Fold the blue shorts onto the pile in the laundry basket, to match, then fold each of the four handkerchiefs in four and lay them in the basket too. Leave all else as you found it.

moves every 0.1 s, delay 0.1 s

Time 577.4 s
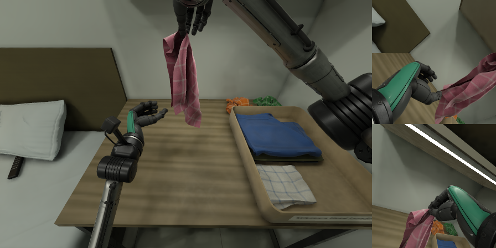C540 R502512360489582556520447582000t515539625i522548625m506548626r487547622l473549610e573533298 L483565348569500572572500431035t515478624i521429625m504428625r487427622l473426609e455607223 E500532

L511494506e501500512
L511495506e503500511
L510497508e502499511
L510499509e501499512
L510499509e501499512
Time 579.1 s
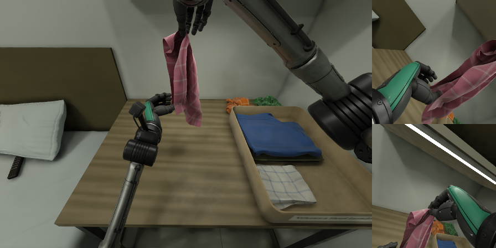C540 R502512360489582556520447582000t515539625i522548625m506548626r487547622l473549610e573533298 L494562357569500572572500431031t516477624i521430625m504430625r487429622l473428609e456606236 E500532

L500498499t499496500i500504500m500504500r500506500l500505500
L500498500r500506500l500505500e492499504
L501498500t500497500i500505500m500505500e490499505
Lt500496500i500505500m500505500r500504500l500504500
Lt500496500i500504500m500505500
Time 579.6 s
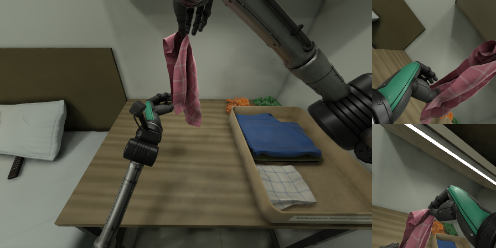C540 R502512360489582556520447582000t515539625i522548625m506548626r487547622l473549610e573533298 L494561357569500572572500431021t515472624i521436625m504435625r487437622l473434609e451606238 E500532

L500499499i500503500
Lt500496500i500505500m500505500r500506500l500505500
Lt500496500i500505500m500505500l500505500
L500500500t500496500i500505500m500505500r500506500l500505500
Lt500496500i500505500m500505500r500506499l500505500
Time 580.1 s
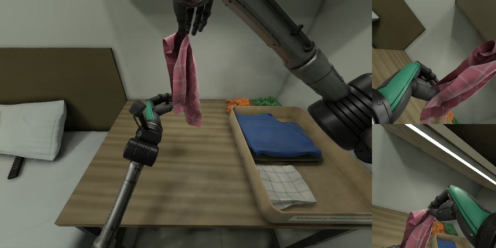C540 R502512360489582556520447582000t515539625i522548625m506548626r487547622l473549610e573533298 L494561357569500572572500431008t515466624i521443625m504443625r487444622l473441609e451606238 E500532

Lt500496500i500505500m500505500r500505500l500505500
Lt500496500i500506500m500505500r500506500l500505500
Lt500496500i500506499m500505500r500505500l500506500
Lt500496500i500506499m500505500l500505500
Lt500494500m500504500
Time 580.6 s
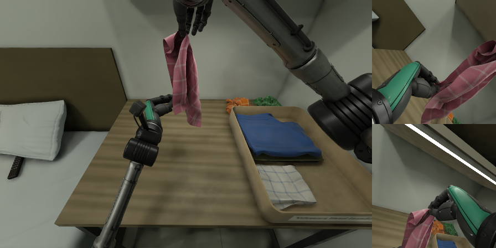C540 R502512360489582556520447582000t515539625i522548625m506548626r487547622l473549610e573533298 L494561357569500572572500431000t515462625i521449626m504450625r487452622l472448610e451606238 E500532

Lt500493500
Lt501491497i499505498m500502499
Lt503476490i498513495m501507497
Lt505463481i497520490m501511494
Lt506459477i497522489m501512493
